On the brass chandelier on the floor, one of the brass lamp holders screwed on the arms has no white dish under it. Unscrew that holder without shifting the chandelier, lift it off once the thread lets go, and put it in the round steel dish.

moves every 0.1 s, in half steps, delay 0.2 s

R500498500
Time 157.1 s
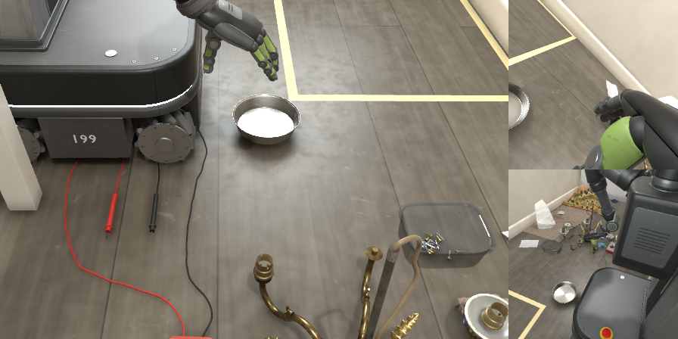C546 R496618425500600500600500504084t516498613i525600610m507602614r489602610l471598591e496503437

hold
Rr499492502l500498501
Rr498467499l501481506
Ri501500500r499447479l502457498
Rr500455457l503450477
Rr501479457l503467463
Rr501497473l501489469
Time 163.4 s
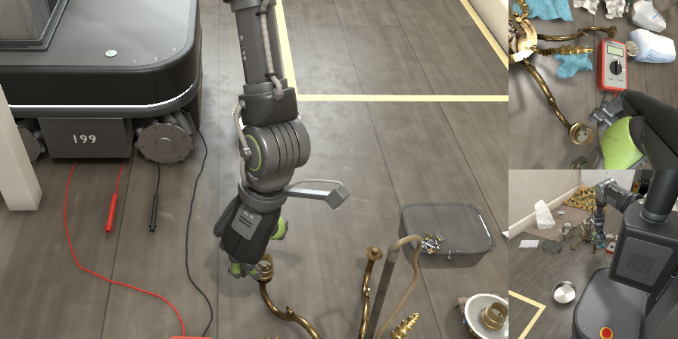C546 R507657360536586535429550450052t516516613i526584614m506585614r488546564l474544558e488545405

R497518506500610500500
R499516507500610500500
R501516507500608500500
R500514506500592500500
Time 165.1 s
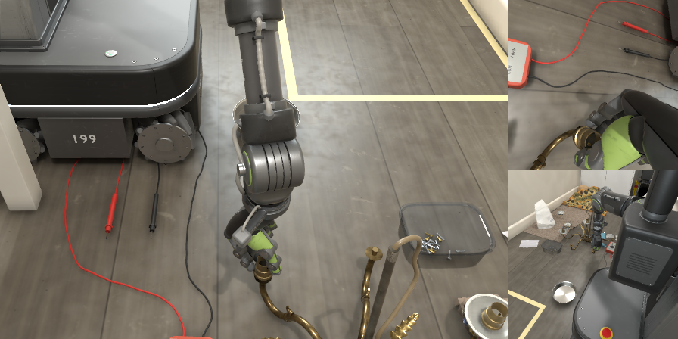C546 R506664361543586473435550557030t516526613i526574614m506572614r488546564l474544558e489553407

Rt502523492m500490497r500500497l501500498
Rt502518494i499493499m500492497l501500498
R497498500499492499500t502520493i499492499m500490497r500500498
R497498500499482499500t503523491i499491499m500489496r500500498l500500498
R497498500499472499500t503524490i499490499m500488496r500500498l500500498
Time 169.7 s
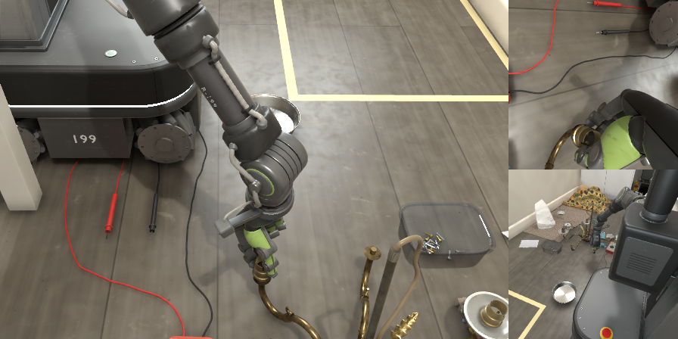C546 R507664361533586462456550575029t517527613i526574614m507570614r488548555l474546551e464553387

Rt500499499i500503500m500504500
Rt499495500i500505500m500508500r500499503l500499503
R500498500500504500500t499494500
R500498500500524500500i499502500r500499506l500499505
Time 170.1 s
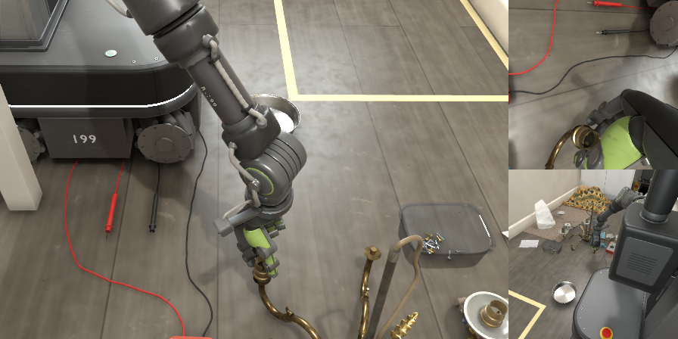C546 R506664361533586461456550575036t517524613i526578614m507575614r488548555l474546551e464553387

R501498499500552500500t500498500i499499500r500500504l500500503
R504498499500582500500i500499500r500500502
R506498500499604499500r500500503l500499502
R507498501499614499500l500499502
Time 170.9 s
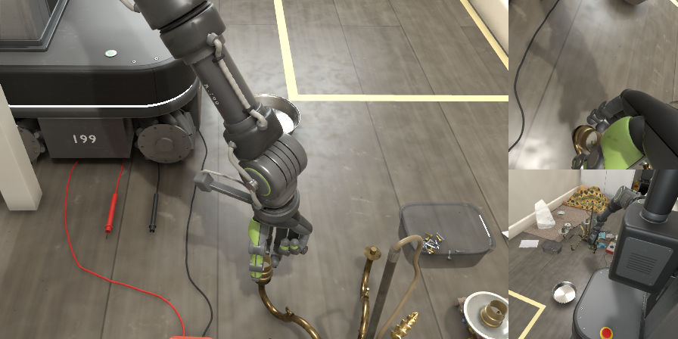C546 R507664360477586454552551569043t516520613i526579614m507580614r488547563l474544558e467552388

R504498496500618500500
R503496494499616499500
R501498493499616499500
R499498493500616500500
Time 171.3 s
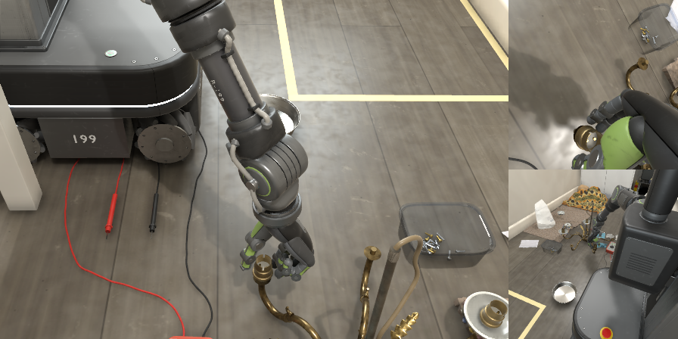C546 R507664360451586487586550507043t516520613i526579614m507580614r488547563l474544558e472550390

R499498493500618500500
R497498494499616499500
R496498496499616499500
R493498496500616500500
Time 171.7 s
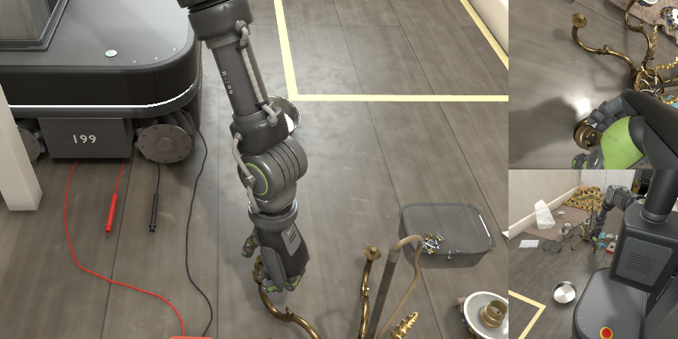C546 R507664359458586528563550440043t516520613i526579614m507580614r488547563l474544558e478549395

R493498496500618500500
R493498499500616500500
R493498501500616500500
R491498503500616500500
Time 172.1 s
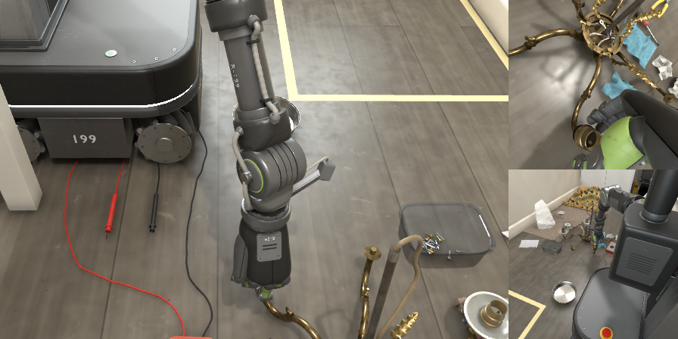C546 R507664359493586550497550413043t516520613i526579614m507580614r488547563l474544558e484550400

R491498503500616500500
R493498504500618500500
R494498506500616500500
R496500507499614501500
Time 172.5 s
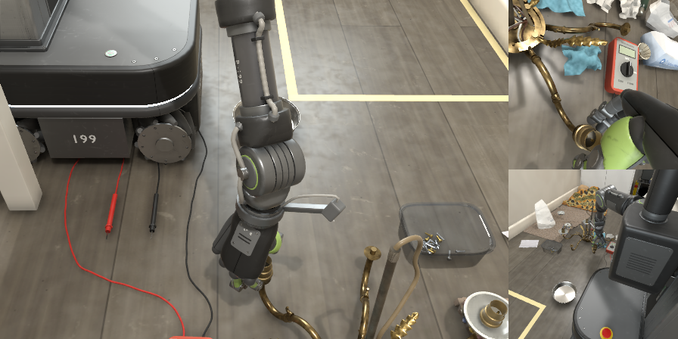C546 R506664359533586538433550445043t516520613i526579614m507580614r488547563l474544558e487551404

R499500507499616501500
R500498508499616499500
R500498508499614499500
R501498507500596500500
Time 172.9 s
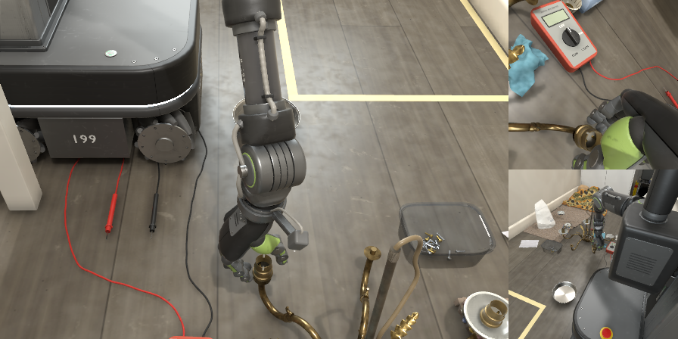C546 R506664360551586500414550513043t516520613i526579614m507580614r488547563l474544558e489552406

R501498504500576500500
R500498503501544499500
hold
R500498500
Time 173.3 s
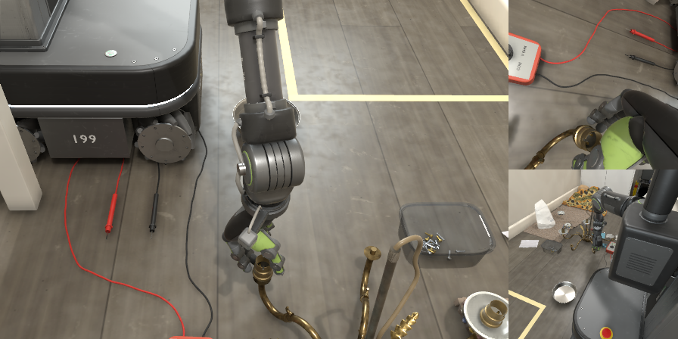C546 R506664360544586474434550556043t516520613i526579614m507580614r488547563l474544558e489553407

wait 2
R500498500499500501500t500505500i500497500m500495500
R500498500499502501500t500511500i500491500
R500498500500502500500i500491500m500495500
Rt500503500i500497500m500495500
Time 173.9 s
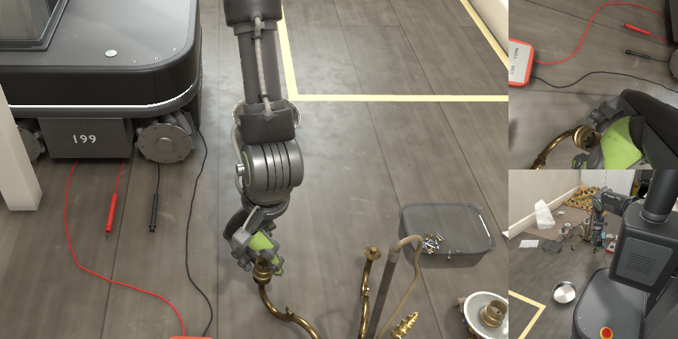C546 R506664360543586473434550556039t517522613i526578614m507577614r488547563l474544558e489553407

Rt500497500i499502500m500495500
Rt501506498i499497500m500497499
Rt501515496i499493499m500496498r500500498l500500498
R501498499500498500500m500495498
R499498499500482500500t501513497i499492499m500494498r500500498l501500498
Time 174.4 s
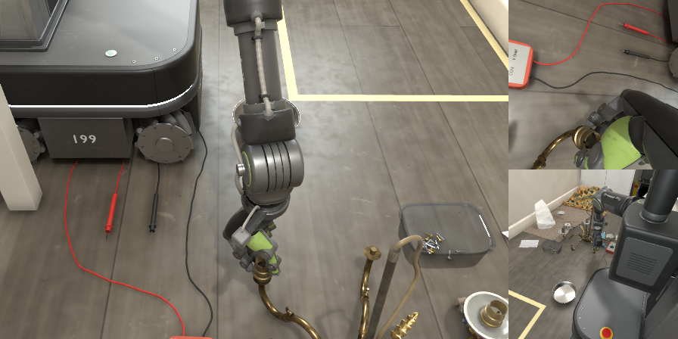C546 R506664360543586473435550557029t517527613i526573614m507572614r488547563l474544558e489553407

R499498499499460499500m500493498r500500498l501500498
R499498496499436499500r500500498
R500498494500418500500r500500498l500500498
R500498494500404500500r500500498l500500498
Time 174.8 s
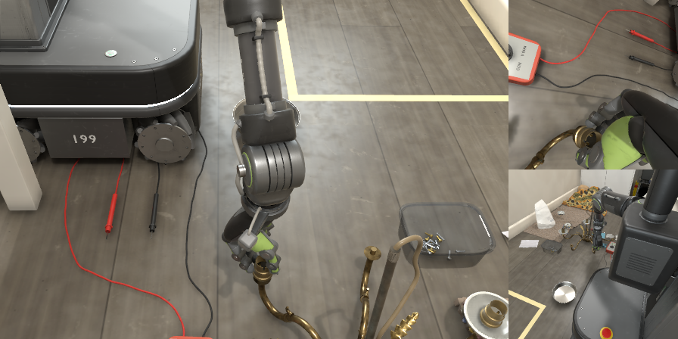C546 R506664360547586482425550544028t516529613i526573614m507572614r488547560l475544555e489553406

R501498493499394499500
R501498493499388499500r500500498l500500498
R504498493500390500500r500500498
R506498494500388500500
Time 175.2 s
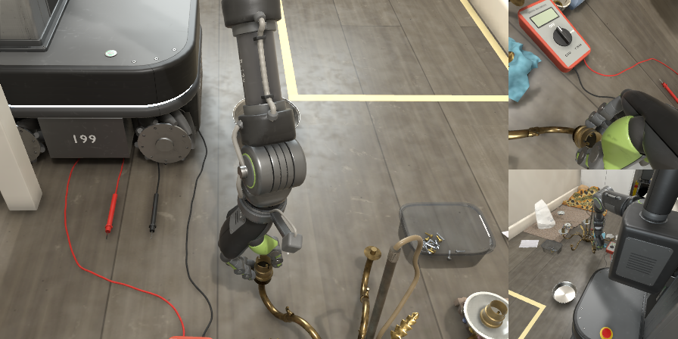C546 R506664359547587517415550485028t516529613i526573614m507573614r488547558l475544553e488552405

R507498496500390500500r499500498l500501499
R506498497499390499500
R507498499501390499500m500494499r500501499
R507498501501390499500r500501499l500501500
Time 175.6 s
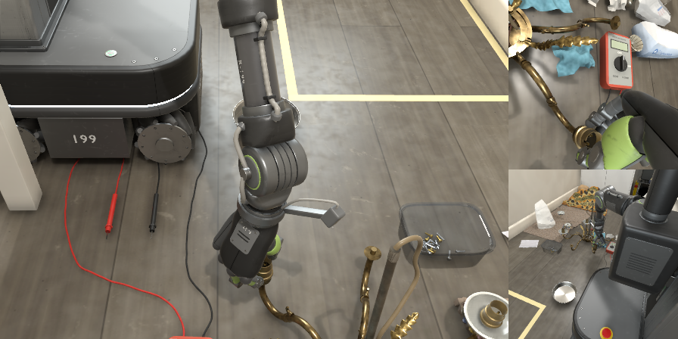C546 R506664359520587546451549428028t516529613i526572614m507572614r488547556l475545551e486551403

R507498501500390500500
R507498504500388500500
R507498504501388501500
R506498506503390500500
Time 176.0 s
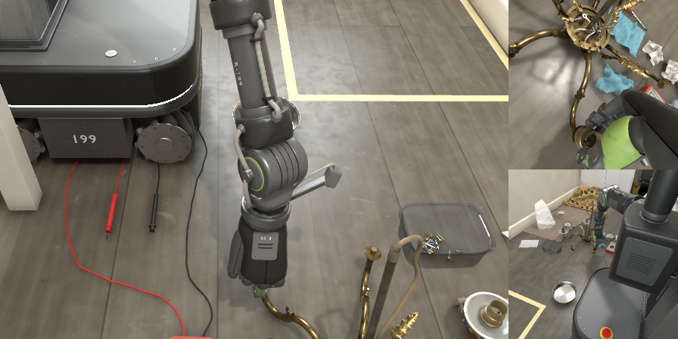C546 R507664359481587546518549415027t516529613i526572614m507572614r488548555l474546551e482550399

R504498507503390500500
R501498507500390500500
R500498508500388500500
R499498507501390501500
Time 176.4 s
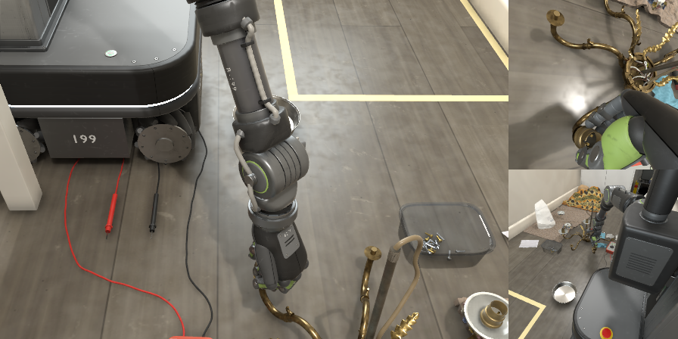C546 R507664359453586518574550454028t516528613i526572614m507572614r488548555l474546551e477549394

R497498508501390501500
R496498507501388501500
R494498506500388503500t501514496m500493498
R493498504499388501500t501512496i499494499m500494498
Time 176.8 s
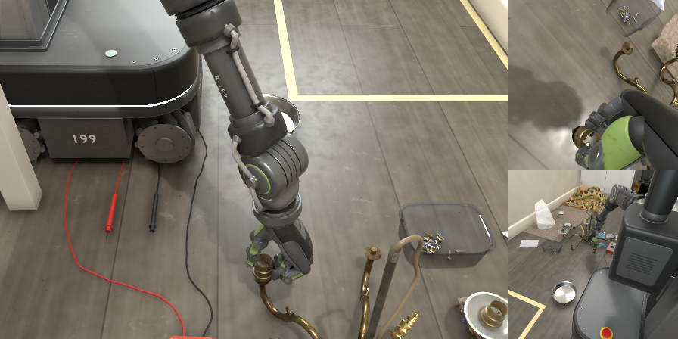C546 R507664360454586479584550520027t516528613i526572614m507572614r488548555l474546551e470551389

R494498506500390500500t501514496i499493499
R493498504500390503500t501516495i499492499m499493498
R491498503500388503500t502518494i499490499m499492497
R492498500499388501500
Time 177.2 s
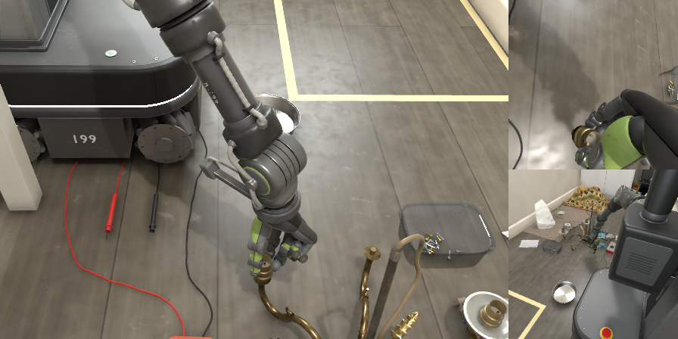C546 R507664360483586452544550575027t517529613i526572614m507572614r488548555l474546551e466552387

R493498499499392501500m500491497
R496498499499408501500t501512497i499494500m500494499
R497498497499428501500
R499498499499458499500
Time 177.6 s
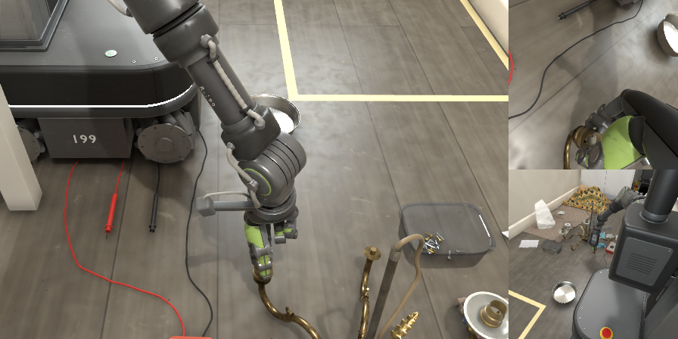C546 R506664360521586454478550584027t517529613i526571614m506572614r488548555l474546551e464553387

Rt501514496i499494499m500493498
Rt501512496i499495499m500495498
hold
R501498499t501514496m500494498
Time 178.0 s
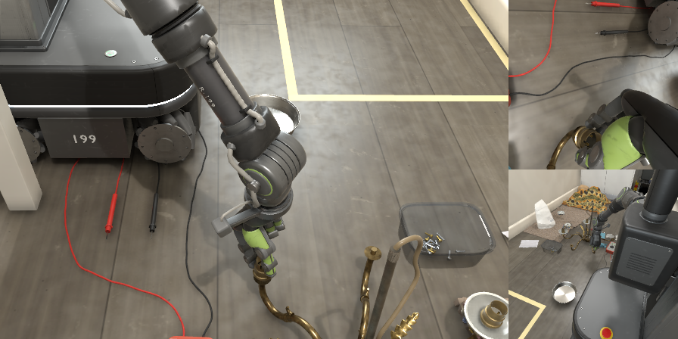C546 R506664360532586461457550576027t516528613i526571614m506572614r488548555l474546551e464553387

R501498499497498500500t500507499i500498500m500497500
Rt500500501i500501500m500500501
R501498499499498499500t500499500i500501500m500501500
R500498500499498499500t500498500i500501500m500502500
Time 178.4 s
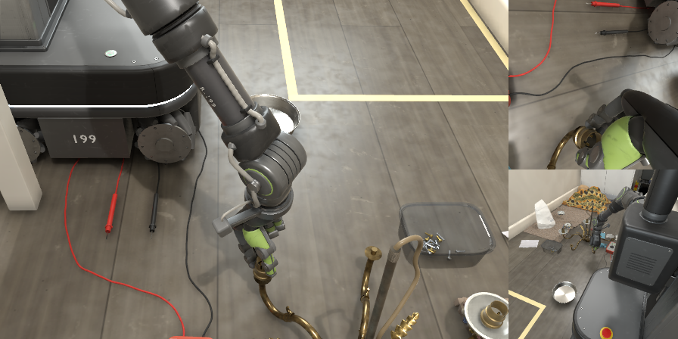C546 R506664360532586461456550575028t516528613i526572614m506572614r488548555l474546551e464553387

Rt500498499i500502500m500503499
Rt500497500i500503500m500503500
Rt500494500i500510500m500506500r500500502l500500501
Rt500495500r500500503l500499504
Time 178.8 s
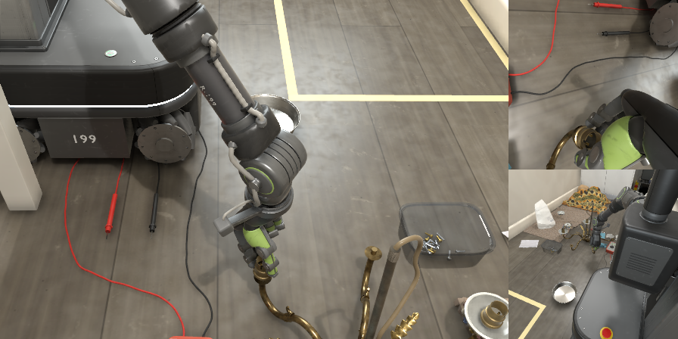C546 R506664360532586461456550574032t516526613i526573614m506574614r488548555l474546551e464553387

R500500500500514500500i500509500r500498504
R501500501500538500500i500501500m501501500r500499505l500499502
R503498503500568500500i500498500r500500503l500499503
R506498503500594500500r500501503
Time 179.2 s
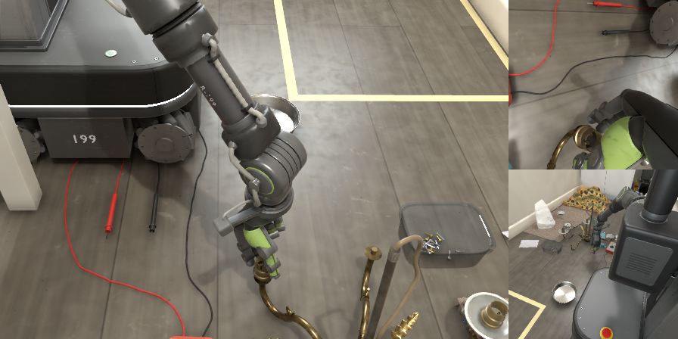C546 R506664360530586459461550577044t516521613i526582614m506580614r488547559l474545555e464553387

R507498501500610500500r500500503l500500503
R508498500499616499500
R507498499499618499500l500500501
R507498499501616499500e510498504
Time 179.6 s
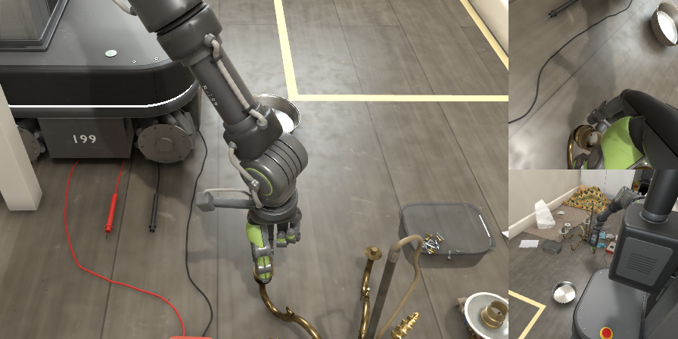C546 R507664360497586449519551584043t516520613i526580614m507580614r488547563l474544557e466552388

R506498497501616499500
R503498494499614499500
R504496493499616499500
R501498493500618500500
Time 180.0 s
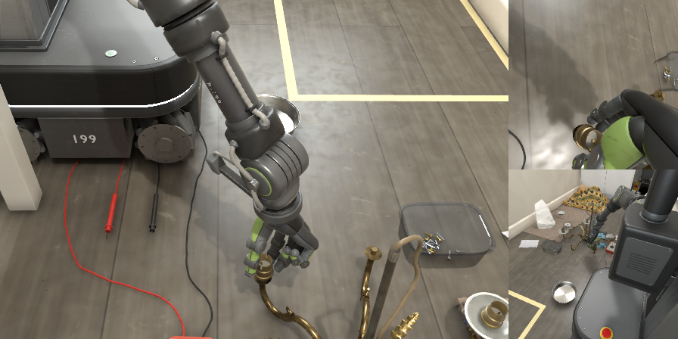C546 R507664360460586468576550542043t516520613i526580614m507580614r488546564l474544558e470551389

R500498494500618500500
R499498493499616499500
R499498493499616499500
R497498494500616500500
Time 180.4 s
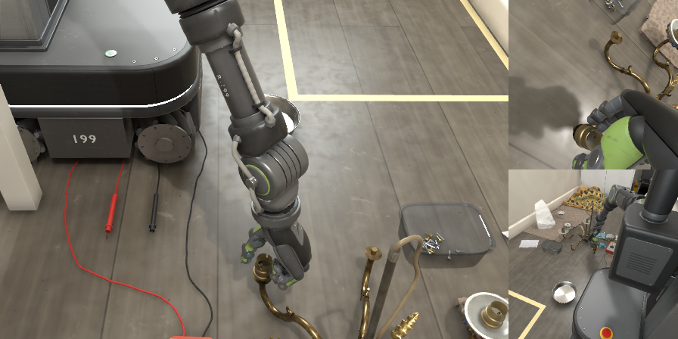C546 R507664360450586508581550471043t516520613i526580614m507580614r488546564l474544558e476549393

R494498494500618500500
R493498496499616499500
R493498499499616499500
R492498500500616500500
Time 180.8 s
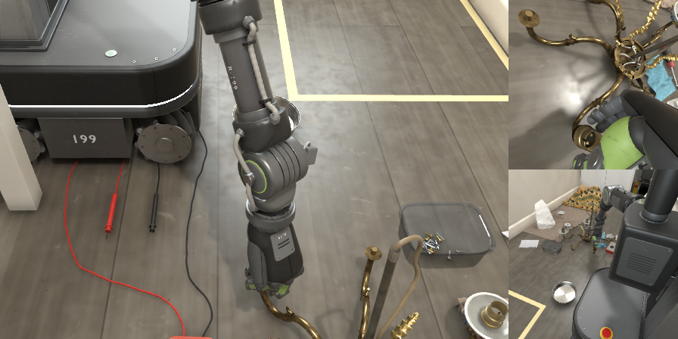C546 R507664359473586543533550420043t516520613i526580614m507580614r488546564l474544558e482549398

R491498503500616500500
R491498503500618500500
R493498504500616500500
R494500506500616500500
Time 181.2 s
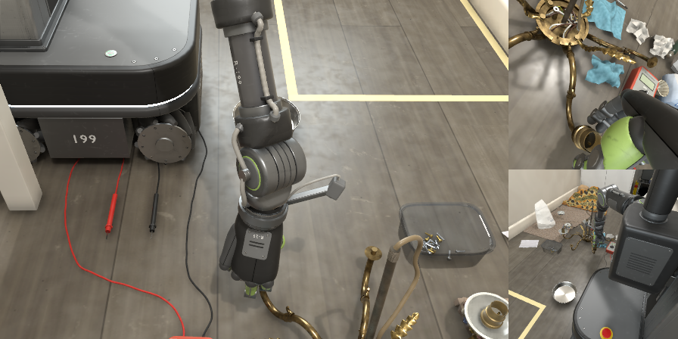C546 R506664359514586548463550422043t516520613i526580614m507580614r488546564l474544558e486550403

R496498507500616500500
R496498507500616500500
R499498507500616500500
R500500508500618500500
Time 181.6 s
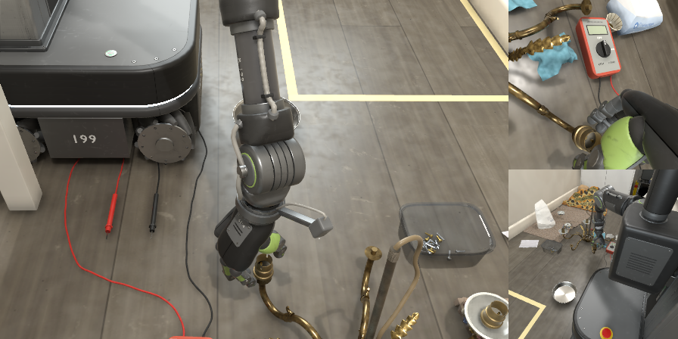C546 R506664360546586522417550476043t516520613i526580614m507580614r488546564l474544558e488552405

R501498507500608500500
R500498506500588500500
R501498504500558500500
R500498503500528500500
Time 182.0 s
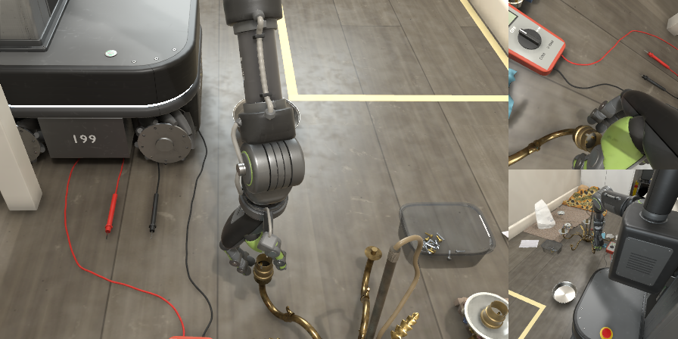C546 R506664360548586482425550543043t516520613i526580614m507580614r488546564l474544558e489552407

R500498500
hold
hold
R500498500500502500500t500502500m500497500
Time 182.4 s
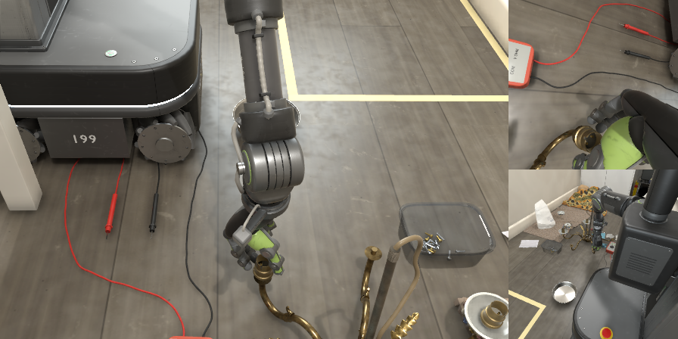C546 R506664360543586474434550556043t516520613i526580614m507580614r488546564l474544558e489553407

R501498501t500508500i500495500m500495500
R501498501500502500500t500510500i500491500m500495500
Rt500504500m500495500
Rt500498500i500500501m500495500
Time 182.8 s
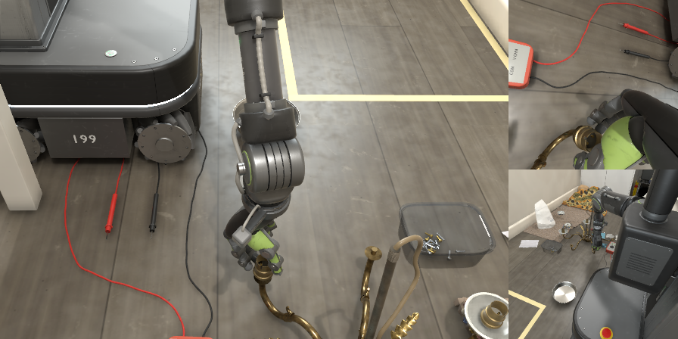C546 R506664360543586473435550557033t516526613i526576614m507575614r488546564l474544558e489553407

Rt501502499m500499500
Rt501512497i499498500m500497499r500500498l500500499
R500498500500498500500t502518495i499494500m499493498l500500498
R499498499500480500500t501513497m499494498r500500498l501500498
R497500497500460500500t501513497i499493499m500493498r500500498l501500498
R499498496499438499500r500500498l501500498
